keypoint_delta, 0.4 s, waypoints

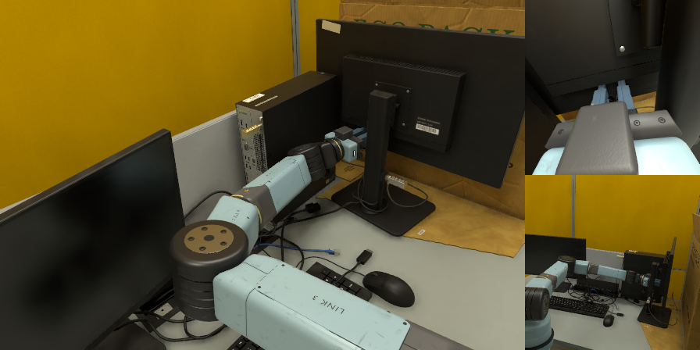R 254 465 911, 83 -2 56, 56 0 -83, 20. Camera 666, -5 53 85, 100 9 0

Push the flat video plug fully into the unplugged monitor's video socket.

R500475500512496483489496517
